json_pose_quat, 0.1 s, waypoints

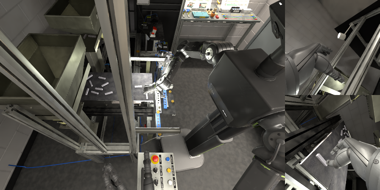R 378 -321 960, -3 -32 -95, 100 -9 0, 11, tips 12 23 104, 13 56 105, 5 36 62, -8 34 56, -18 33 50. L 548 193 1457, 15 -98 13, -88 -19 -43, 81, tips 13 10 103, 18 -89 104, 3 -89 105, -11 -90 102, -24 -88 86. Base. Camera 533 235 1793, -11 -55 -83, -99 17 2
{"right": {"position": [0.378, -0.321, 0.960], "rotation": [0.111, 0.727, 0.667, -0.121], "gripper": 0.011, "thumb": [0.012, 0.023, 0.104], "index": [0.013, 0.056, 0.105], "middle": [0.005, 0.036, 0.062], "ring": [-0.008, 0.034, 0.056], "little": [-0.018, 0.033, 0.050]}, "left": {"position": [0.548, 0.193, 1.457], "rotation": [0.350, 0.389, -0.532, 0.666], "gripper": 0.081, "thumb": [0.013, 0.010, 0.103], "index": [0.018, -0.089, 0.104], "middle": [0.003, -0.089, 0.105], "ring": [-0.011, -0.090, 0.102], "little": [-0.024, -0.088, 0.086]}, "base": [0.000, 0.000, 0.000]}

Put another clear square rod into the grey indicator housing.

{"right": {"position": [0.380, -0.308, 0.952], "rotation": [0.197, 0.704, 0.646, -0.221], "gripper": 0.010, "thumb": [0.013, 0.023, 0.105], "ring": [-0.008, 0.034, 0.055]}, "base": [0.000, 0.001, 0.000]}
